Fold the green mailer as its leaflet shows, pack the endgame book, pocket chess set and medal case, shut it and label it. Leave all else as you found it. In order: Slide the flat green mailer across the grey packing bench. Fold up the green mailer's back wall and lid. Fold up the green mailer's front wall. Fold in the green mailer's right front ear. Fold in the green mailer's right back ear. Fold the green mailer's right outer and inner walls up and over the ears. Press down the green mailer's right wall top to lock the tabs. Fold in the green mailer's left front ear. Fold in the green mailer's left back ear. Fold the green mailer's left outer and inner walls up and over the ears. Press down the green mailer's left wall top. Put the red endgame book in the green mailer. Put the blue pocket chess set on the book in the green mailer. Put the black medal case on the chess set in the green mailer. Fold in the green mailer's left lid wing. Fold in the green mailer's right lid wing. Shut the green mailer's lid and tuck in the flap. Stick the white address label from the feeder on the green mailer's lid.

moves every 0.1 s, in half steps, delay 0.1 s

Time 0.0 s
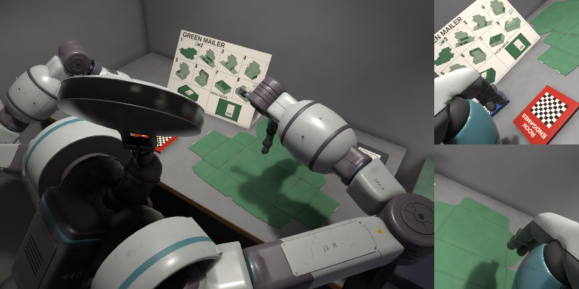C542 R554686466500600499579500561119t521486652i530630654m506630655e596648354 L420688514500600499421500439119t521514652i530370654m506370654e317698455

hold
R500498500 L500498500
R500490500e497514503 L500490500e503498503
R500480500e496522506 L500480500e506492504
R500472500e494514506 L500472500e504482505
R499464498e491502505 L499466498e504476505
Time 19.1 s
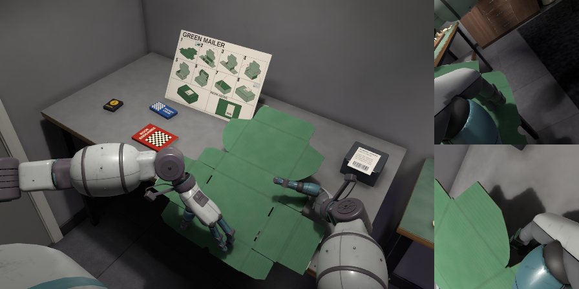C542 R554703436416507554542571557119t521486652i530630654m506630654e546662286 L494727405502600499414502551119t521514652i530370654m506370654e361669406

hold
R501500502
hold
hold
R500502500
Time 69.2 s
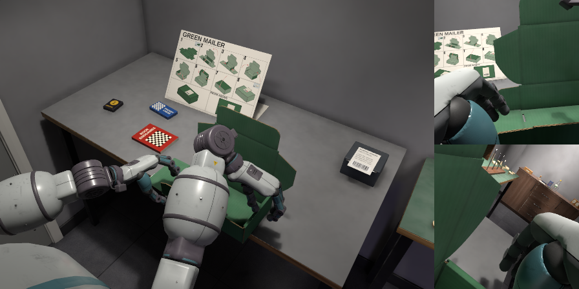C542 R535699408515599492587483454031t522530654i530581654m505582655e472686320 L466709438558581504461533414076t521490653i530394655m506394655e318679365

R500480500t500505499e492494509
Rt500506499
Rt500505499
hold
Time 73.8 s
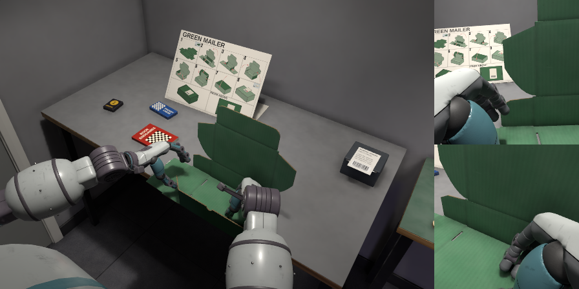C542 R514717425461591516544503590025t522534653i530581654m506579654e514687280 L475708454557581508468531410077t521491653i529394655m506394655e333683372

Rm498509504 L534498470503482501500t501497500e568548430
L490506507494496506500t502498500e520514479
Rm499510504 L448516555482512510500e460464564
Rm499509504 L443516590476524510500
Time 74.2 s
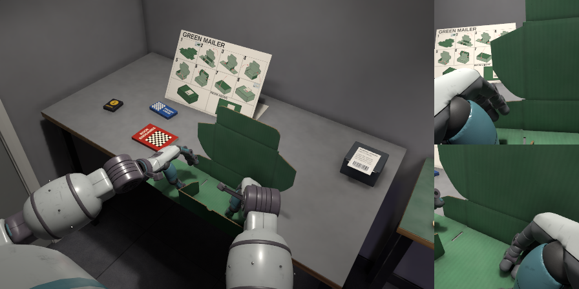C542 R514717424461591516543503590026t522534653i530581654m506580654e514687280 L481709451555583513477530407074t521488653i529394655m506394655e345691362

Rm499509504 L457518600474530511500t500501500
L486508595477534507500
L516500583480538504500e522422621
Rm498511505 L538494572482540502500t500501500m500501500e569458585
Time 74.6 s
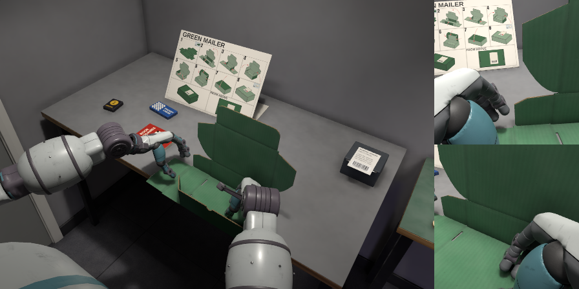C542 R514717425461591516544503590026t522534653i530581654m506579654e514687279 L472712468549587488457512411074t521489653i529394655m506394655e335673391

Rm498511505 L548492531485544500500e584488551
Rm498512505 L548494480490544503500e567496531
L521500447499538504500
L485498442507530502500
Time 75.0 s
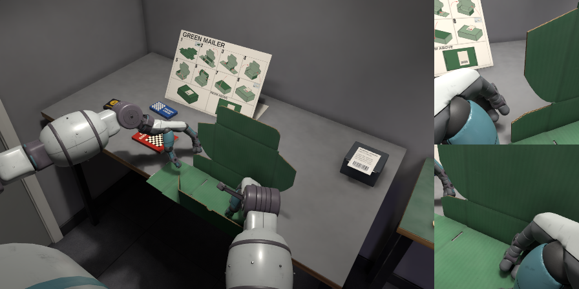C542 R514717425461591516544503590025t522534653i530581654m506579654e514687280 L480711473539585465431502428075t521489653i529394655m506394655e349668404

Rm499513505 L464502442511528501500
Rm499514505 L465504444515528501500
L482504443515516501500
L498506442513496502500i501502500
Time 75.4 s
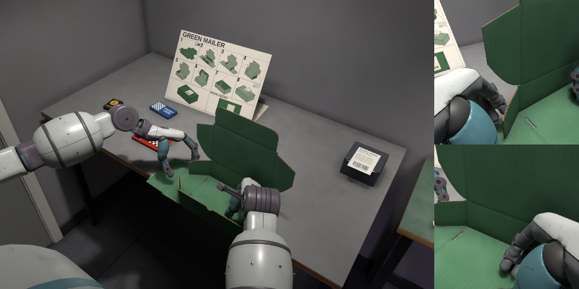C542 R514717424461591516544503590026t522534653i530581654m506580654e514687279 L474711461530589465417506445075t521489653i529393655m506394655e342667402

L517506442511480503500i501503500
Rm498514505 L527504447511470501500
L536502457511468501500
Rm498514505 L541502466509470501500
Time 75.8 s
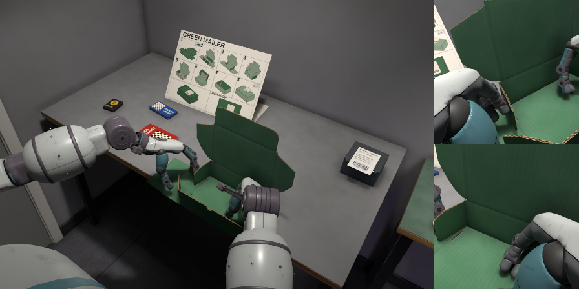C542 R514717424461591516544503590026t522534653i530581654m506580654e514687279 L476712449532592477424511437075t521489653i530395655m506394655e336671394

R502520499 L546500479507474502500
Rm499514505 L550500486507476502500
Rm499515505 L554500491507478502500i500499500
L553502489507480502500t506499501
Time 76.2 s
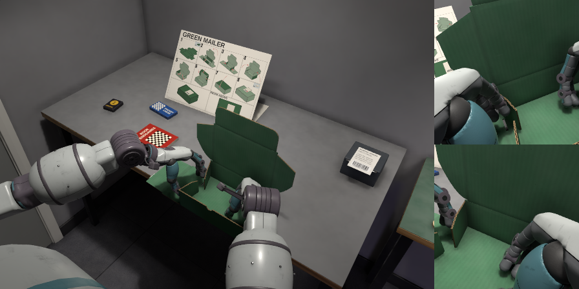C542 R514717424461591516544503590026t522534653i530581654m506581654e514687279 L484712444535593489437515424075t517491653i530396655m506394655e344681383

L539502492504484501500i500498500
L520502496503492501500t506501500i500498500
Li500497500
Rm499516505
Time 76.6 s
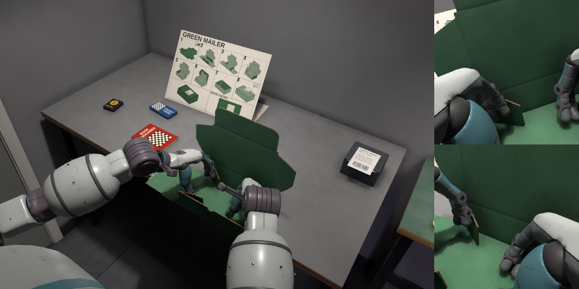C542 R515717424461591516544503590026t522534653i530581654m506581654e514687279 L492711442535594495445517418073t522489654i530396655m506394655e354687378

hold
Lt501502500
L503504503t500502500
Rm498516506
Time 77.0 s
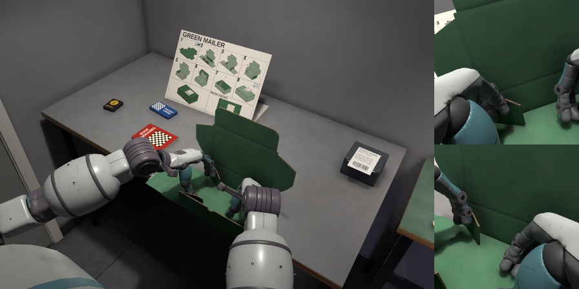C542 R514717424461591516544503590026t522534653i530581654m506581654e514687279 L492711443535594496445517418074t523489653i530395655m506394655e354687378

L503504503t499502500
hold
Lt499502500i501498500
Rm499517506
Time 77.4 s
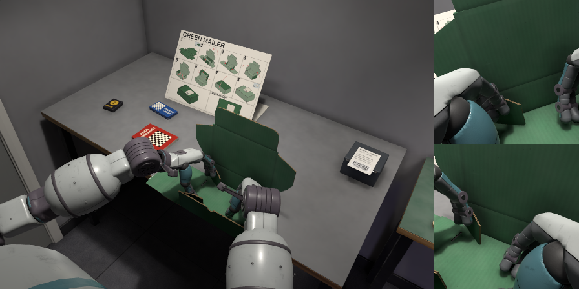C542 R514717424461591516544503590026t522534653i530581654m506581654e514687279 L492711443535594496445517418075t523490653i530394655m506394655e354687378

L489504510t499504500i501495500m500497500
L459502528502498499500t499508500i500491500m500493500
L433500545501496497500t498511499i500489499m500493500
L422500551503496497500t499510499i499491499m500495500
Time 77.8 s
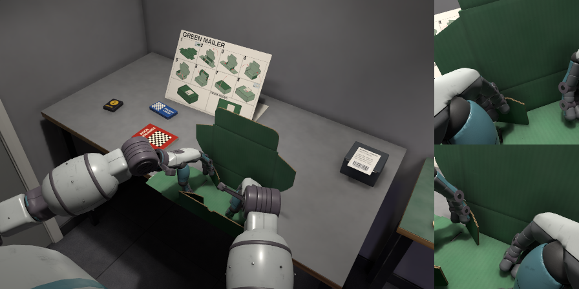C542 R515717424461591516544503590026t522534653i530581654m506581654e514687279 L489711445535594497445517418081t522493654i531390655m506392655e351686378

Rm498517506 L419496541510494497500t500502500i499499500
L416490513526492496500t500498501i499503501
L417482485542492495500
Rm498518506 L423478462553490494500t500498500i500503500
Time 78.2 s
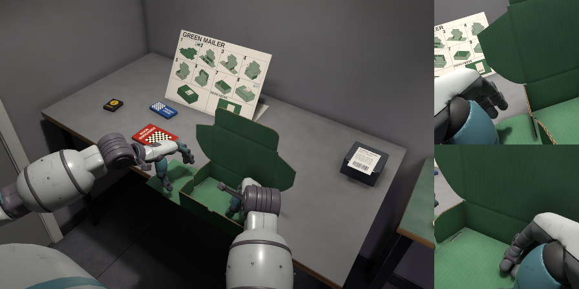C542 R515717424461591516544503590026t522534653i530581654m506580654e514687279 L471710453538592507449526418094t521500653i530384655m505387655e335683374

Rm499519506 L434484452556490492500
L445514455553490495500
L462546466546492500500
L486576483528496503500
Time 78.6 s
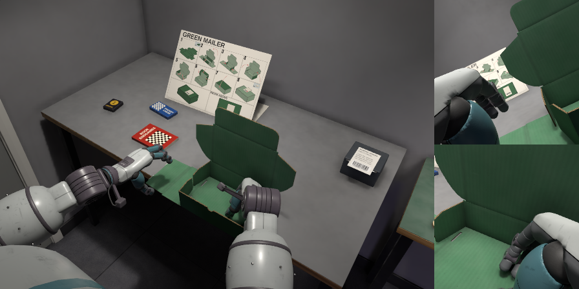C542 R514717424461591516544503590027t522534653i530581654m506581655e514687279 L456706445541581542456558431090t521498653i530387655m505387655e326690342

L510580505513498502500
L527558531506498500500
L534532548503498501500e547514527
L538512553
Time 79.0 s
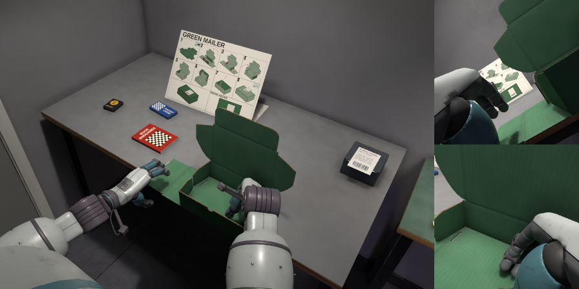C542 R514717424461591516544503590027t522534653i530581654m506581655e514687279 L457719446540574554457567440090t521498653i530387655m505387655e337695325

L532504546
L519504525
hold
hold
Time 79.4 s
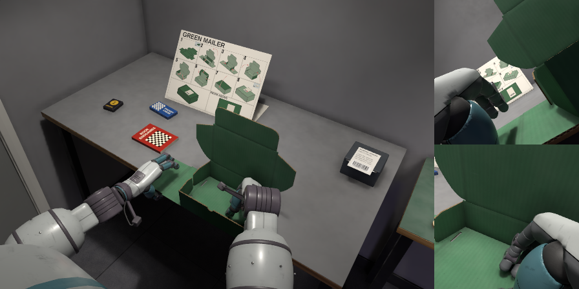C542 R515717424461591516544503590027t522534653i530581654m506581655e514687279 L463720455539574555457567440090t521498653i530387655m505387655e343697334

Rm498517505
L501494502
L501472504
L501454504499500498500
